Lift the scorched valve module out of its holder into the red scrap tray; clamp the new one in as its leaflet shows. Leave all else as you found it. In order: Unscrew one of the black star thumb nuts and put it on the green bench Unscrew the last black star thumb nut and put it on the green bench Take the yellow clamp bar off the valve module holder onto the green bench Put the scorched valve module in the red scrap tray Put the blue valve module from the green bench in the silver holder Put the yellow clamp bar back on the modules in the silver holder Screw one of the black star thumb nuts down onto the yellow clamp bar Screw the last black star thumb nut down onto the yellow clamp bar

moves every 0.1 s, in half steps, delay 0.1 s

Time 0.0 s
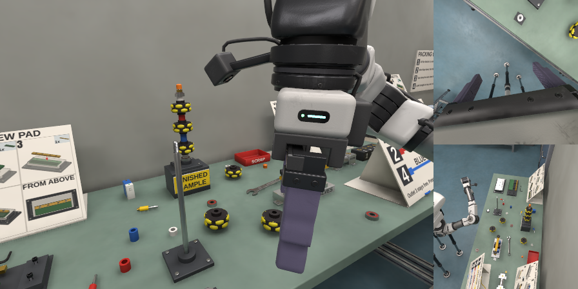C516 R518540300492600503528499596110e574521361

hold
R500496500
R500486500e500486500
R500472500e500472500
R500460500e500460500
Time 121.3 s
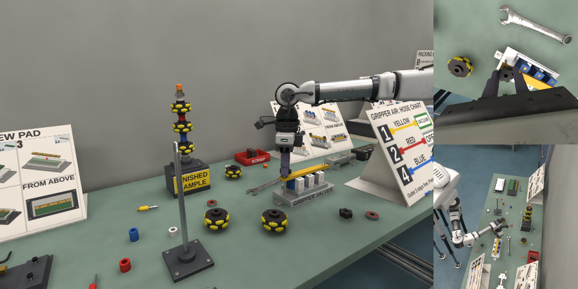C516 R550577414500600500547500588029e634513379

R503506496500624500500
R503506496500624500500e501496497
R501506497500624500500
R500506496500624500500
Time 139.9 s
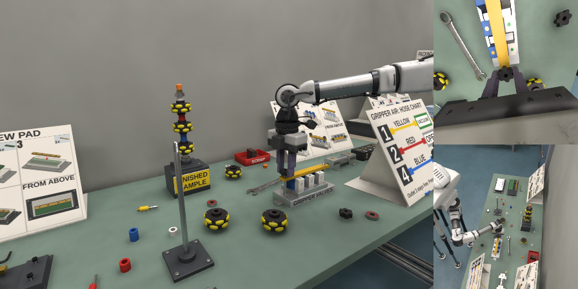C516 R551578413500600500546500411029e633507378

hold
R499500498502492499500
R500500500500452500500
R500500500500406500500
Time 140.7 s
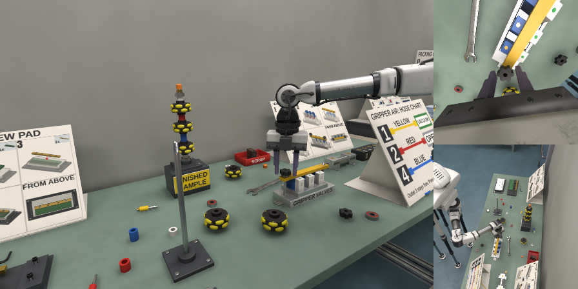C516 R551578413499600500597500475040e633510378

R500500500502382499500
R500500500499380498500
R501500502499380498500
R498500501500380500500
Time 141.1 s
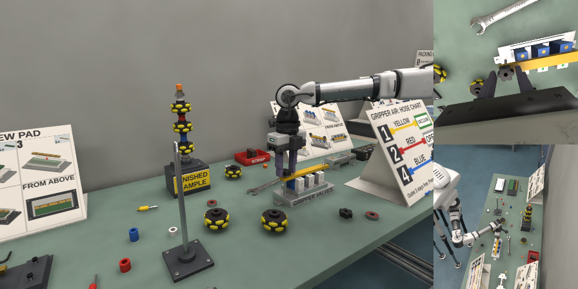C516 R551578413500600500581500558040e634512378

R500500500500380500500
R500500500500380500500
R500500500500380500500
R500500500500380500500e501518502
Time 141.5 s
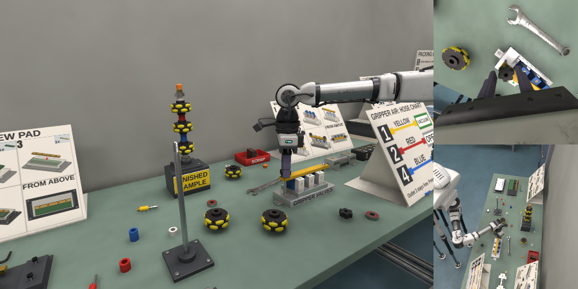C516 R551578413500600500508500600040e634514378

R500500500500380500500
R500502500500380500500
R500502500501380497500
R500500500501380497500
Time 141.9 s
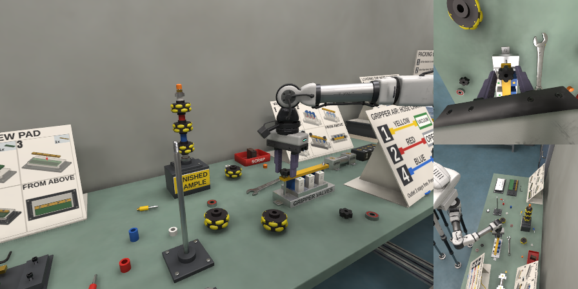C516 R551578413499600500428500570040e634517379

R500498500500380500500
R500500500500380500500
R500500500500380500500
R500500500499380498500e498510501
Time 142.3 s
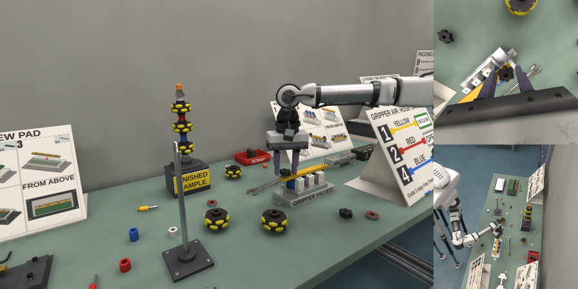C516 R551578413500600500401500489040e634518379

R500500500499382498500
R500500500499388498460
R500498500500428500500
hold
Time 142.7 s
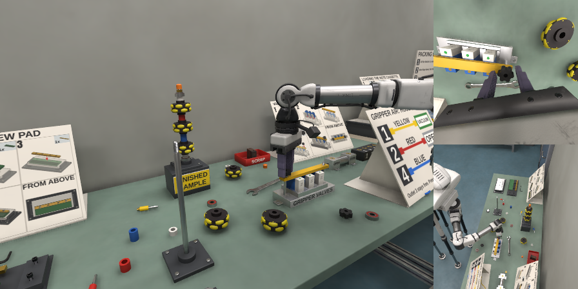C516 R551578413500600500440500420040e634520379

hold
R500500500500500500500
hold
R500500500500508500500
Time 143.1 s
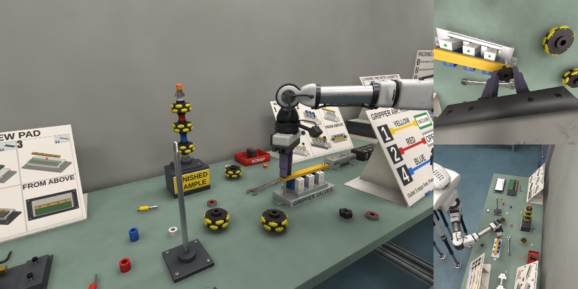C516 R551578413500600500444500417030e634520379

R500500500500546500500
R499500498500588500500
R499500498500608500500
R500500500500612500500e501498502
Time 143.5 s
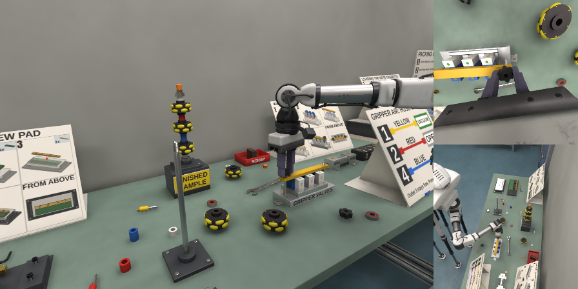C516 R551578413500600500414500448029e634519379

R500500500501612502500
R500500500501614502500
R500500500501614502500
R500500500501612502500
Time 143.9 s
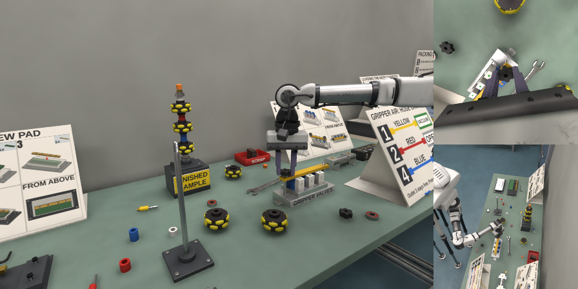C516 R551578413500600500404500528029e634518379

R500500500501612502500
R500500500501614502500
R502500499501614502500e503496496
R502500499503612501500
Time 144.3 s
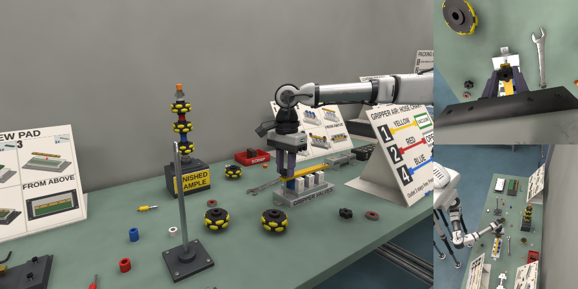C516 R550578413500600499455501589029e634516379

R502500499503612501500
R502500499503614501500
R502500499503614501500e503494496
R501500497502614499500
